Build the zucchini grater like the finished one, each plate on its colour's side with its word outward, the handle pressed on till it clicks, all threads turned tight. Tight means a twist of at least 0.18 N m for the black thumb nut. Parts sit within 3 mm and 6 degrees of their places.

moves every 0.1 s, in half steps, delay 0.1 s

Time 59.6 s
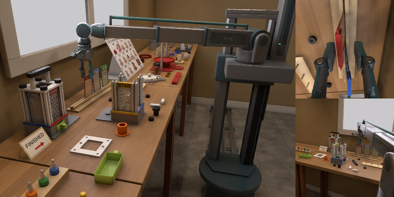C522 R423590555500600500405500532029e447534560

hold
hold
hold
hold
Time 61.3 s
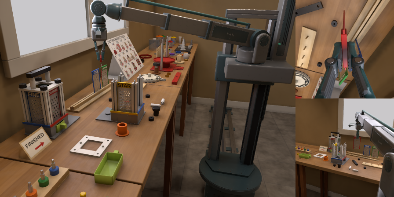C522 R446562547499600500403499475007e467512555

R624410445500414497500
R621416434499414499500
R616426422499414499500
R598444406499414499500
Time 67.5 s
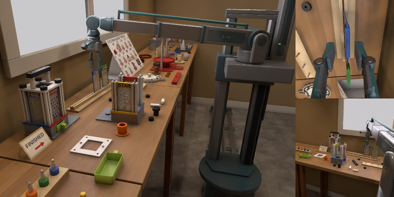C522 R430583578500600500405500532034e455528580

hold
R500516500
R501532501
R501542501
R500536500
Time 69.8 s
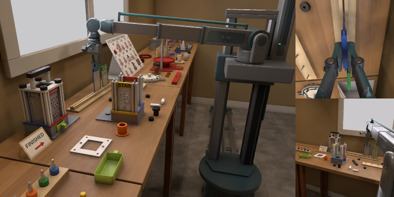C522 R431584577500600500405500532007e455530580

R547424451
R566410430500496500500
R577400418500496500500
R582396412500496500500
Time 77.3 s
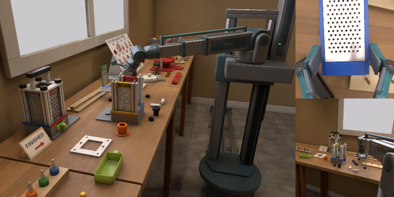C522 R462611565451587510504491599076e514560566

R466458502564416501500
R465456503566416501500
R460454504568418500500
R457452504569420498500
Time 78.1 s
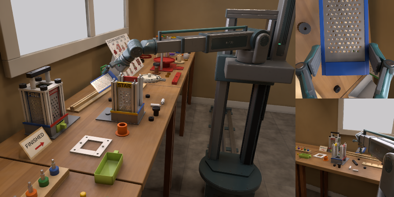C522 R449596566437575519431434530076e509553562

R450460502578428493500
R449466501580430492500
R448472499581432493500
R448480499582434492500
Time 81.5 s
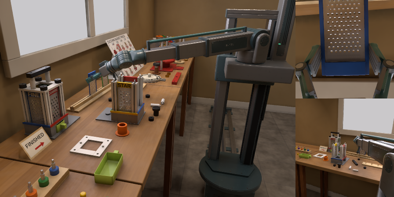C522 R427598566420553528467500406076e496565557

hold
hold
hold
hold
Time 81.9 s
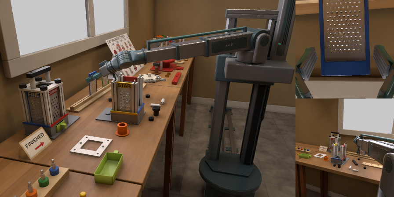C522 R427597566420552528467500406092e496565557

R504500499
R519488494
R534476487499500499500
R543468485496502498500
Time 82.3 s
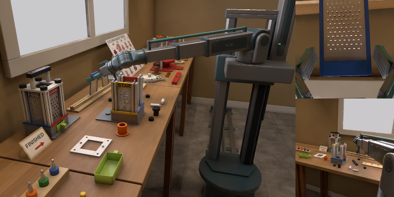C522 R428597565420553528467500406092e497565557

R540468485489506497500
R529470487475516491500
R517468486457526486460
R509460489441540478460
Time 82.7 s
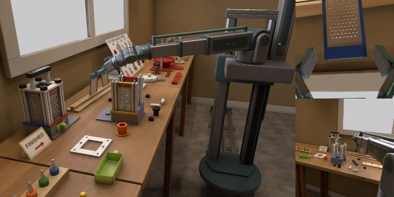C522 R435591563423557527462493408092e503558555

R503456489432552473460
R496454493429562470460
R490456495429568468462
R481462504435572465500
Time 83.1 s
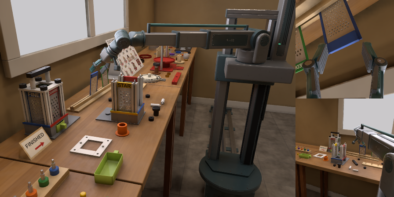C522 R435584561441578522434469432051e495543556

R476470509441574462500
R471482516448578458500
R471490516454580456500
R475496517462578456500
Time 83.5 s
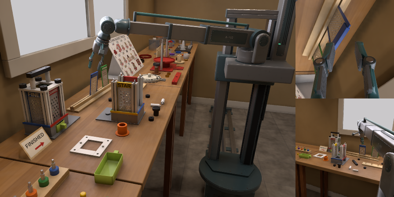C522 R431579563468594512407471479034e476529561

R478498515470574459500
R483502514479562465500
R486506508484550471500
R491518505491530481500
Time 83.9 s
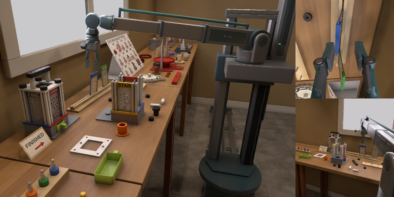C522 R428579565494600503403493523034e457525567

R496524504
R499522501
R500514500500502500500
hold
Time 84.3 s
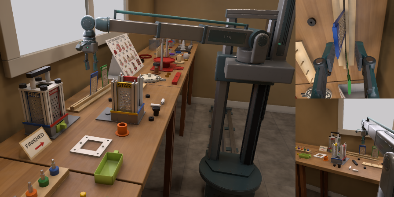C522 R427582566500600500405500532034e451528570

hold
hold
R518478502500500500540
R538456506500500500540
R565424508500500500540
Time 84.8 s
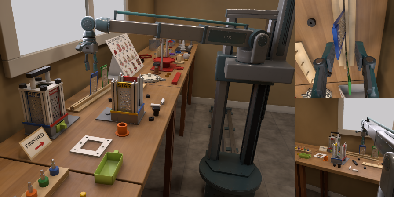C522 R427582566500600501405500533034e452528570

R583402513500500500540
R594388513500500500540
R599384515500500500531
R591394513
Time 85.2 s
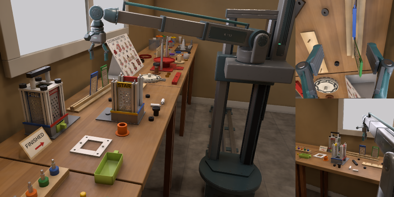C522 R439568568500600500405500533079e464515572

R577410513
R558432509
R541452506
R524472502
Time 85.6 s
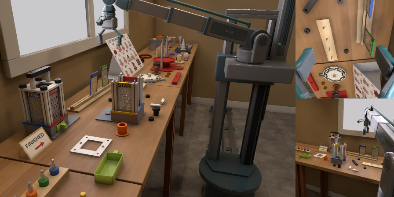C522 R453551570499600500405499533096e478501574

hold
hold
hold
R483516499500500500460
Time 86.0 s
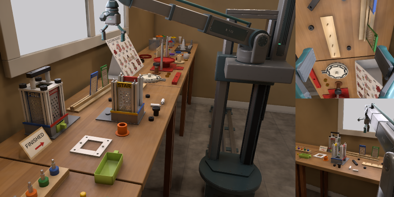C522 R456548570500600500405500533096e480498574

R466534496500500500460
R438560492500500500460
R421578489
R409592487500498500466
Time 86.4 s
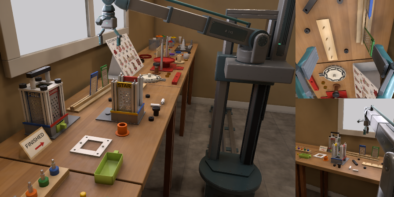C522 R450554570500600500405500533083e476502573

R404596485
R409594487
R420588487
R437574491
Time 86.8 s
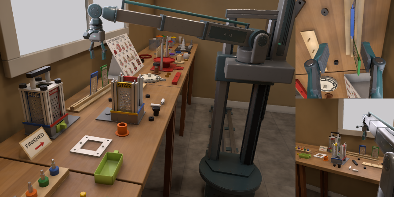C522 R434570567500600501405500532055e460515571

R455562493
R473550498
R489540500
R497524500
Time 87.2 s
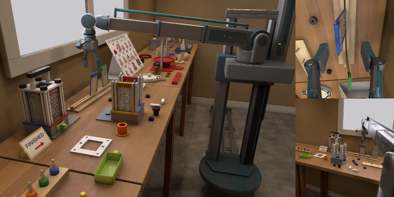C522 R427581566500600501405500532055e452525570

R500512500
hold
hold
hold
R500516500
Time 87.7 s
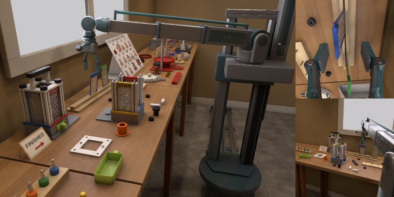C522 R427583566500600500405500532055e451528570

R500532500
R500542500
R500538500
R500524500
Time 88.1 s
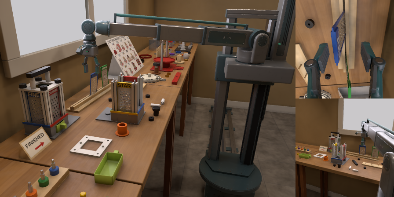C522 R427588566500600501405500532055e451532570

hold
hold
R500500500499500499460
R500500500499500499460
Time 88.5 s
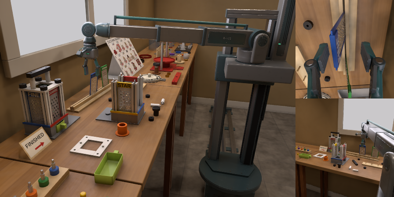C522 R427590566500600500405500532055e451535570

R500500500500500500460
hold
R500500500500500500460
R500500500500502500463
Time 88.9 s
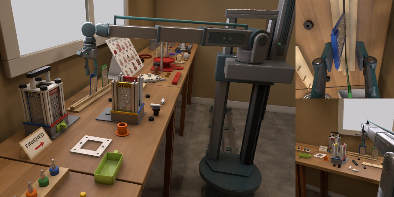C522 R427590566500600500405500532030e451535570

hold
hold
R500500500500500500500
hold
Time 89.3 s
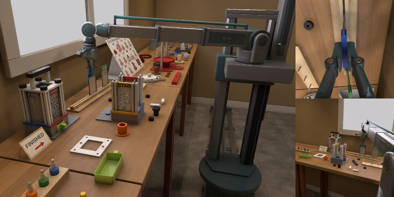C522 R427590566500600500405500533007e451535570

hold
hold
R500478500
R501456499
R504442496500506500500
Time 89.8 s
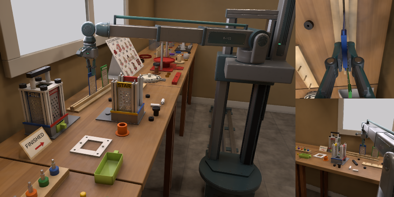C522 R427588566500600500405500532007e451534570

R512442492500514500500
R525444483500534500500
R542442472500554500500
R559436461500576500500
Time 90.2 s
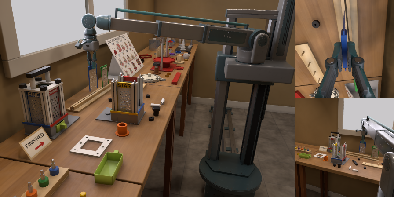C522 R429579564500600500410500543007e453526569

R572428455500590500500
R578424449500598500500
R583420445500602500500
R586418442500602500500
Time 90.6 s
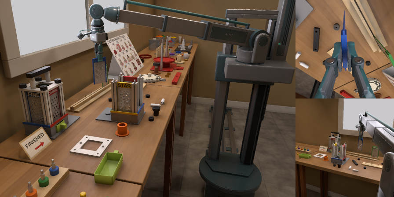C522 R441567557500600500443500582007e464515563

R587418441499602499500
R587418441499602499500
R587420438499604499500
R584422435500604500500
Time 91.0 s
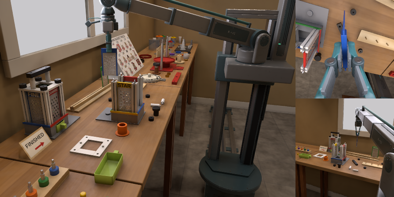C522 R456553547500600500499500600007e478503555

R583428431500604500500
R581432425500604500500
R577440418499602499500
R573450408499602499500
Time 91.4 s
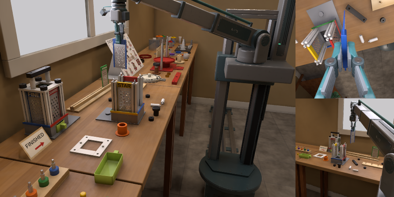C522 R470540535499600500556500583007e491492545

R566466401500602500500
R562486396500604500500
R558504397500602500500
R551518408497596500500
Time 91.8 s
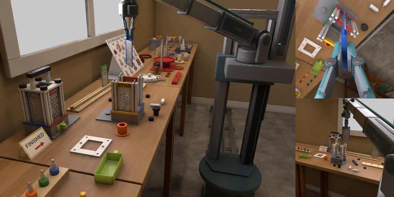C522 R482535518500600500593500537007e502487531

R544526421499586501500
R535530438500572500500
R527530450500556500500
R515530469499536499500
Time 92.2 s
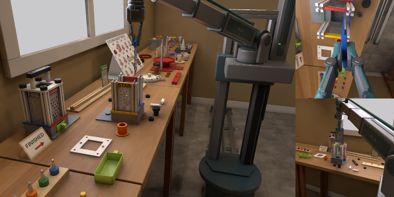C522 R489539505499600501599501489007e509490518

R509530486
R503524497
hold
hold
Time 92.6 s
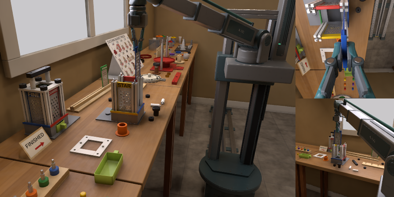C522 R491544503500600500598500478007e511494515

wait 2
R499506501
R499516501
R499530501
R500544500
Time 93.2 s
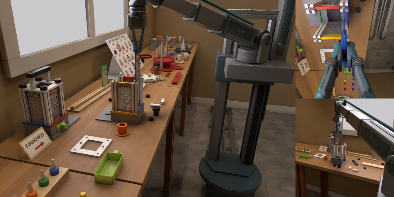C522 R491545503500600500598500478007e511496515

R500568500
R500592500
R500608500
R500614500
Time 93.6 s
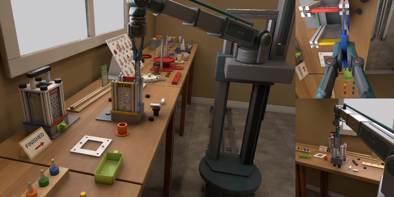C522 R490555503500600500598500478007e511505516

R500606500
R500594500
R500570500
R500550500
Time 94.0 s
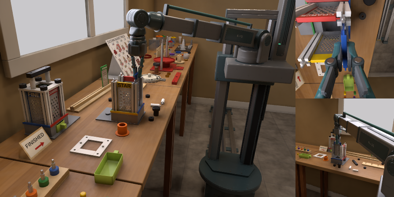C522 R490574503500600500598500478007e511521516

R501526499
hold
hold
hold
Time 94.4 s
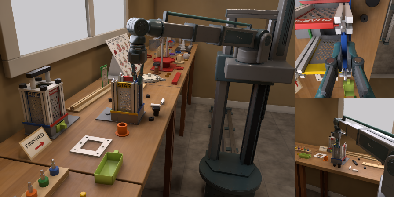C522 R490580503500600500598500478007e512526516

R500500500500500500515
hold
hold
hold
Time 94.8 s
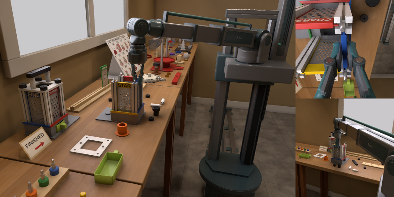C522 R491580503500600500598500478014e512526516

hold
hold
R500496500
R500476500
R500454503500500500512
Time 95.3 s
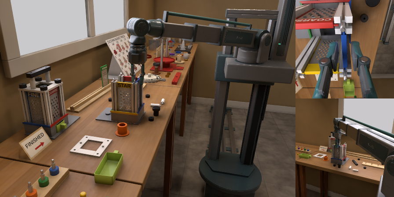C522 R490580503500600500598500478022e512526516

R495442507
R489442518500502500500
R473444541500506500500
R458446569500508500500
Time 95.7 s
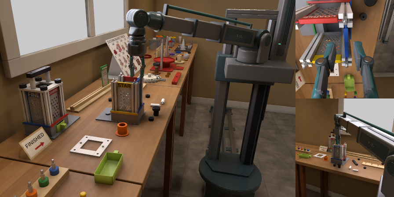C522 R490571504500600500597500478034e511519517

R440452600500510500500
R430462622500510500500
R426480637
R425496643500506500500
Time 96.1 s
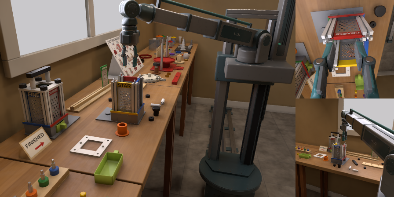C522 R479563521500600499596500472034e503512529

R427512647
R425520646
R425526646
R427528644
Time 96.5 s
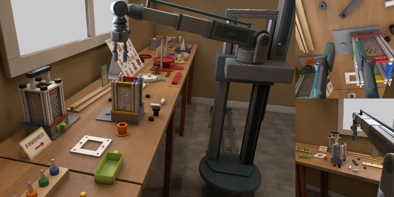C522 R467565545500600499595500470034e492512550

R430532645501502501500
R430534645
R430536645
R430536642503502500500
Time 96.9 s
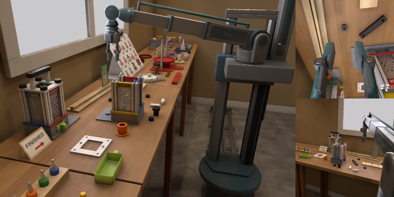C522 R454570570500600499595500470034e480517571

R431538635
R437538624501504499500
R448534603500502500500
R462530582
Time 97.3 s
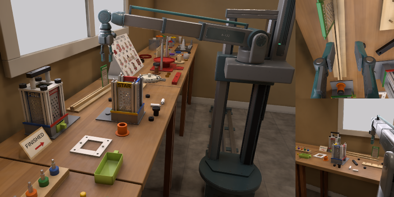C522 R443576592500600500595500468034e469522591

R477532552
R488532525
R495524510
hold
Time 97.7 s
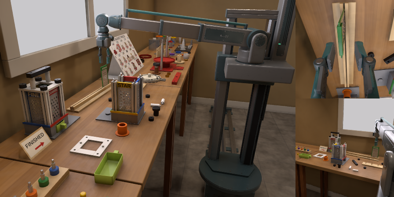C522 R438582601500600500595500468034e463527601

R500504500
hold
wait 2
R500516500
R500532500
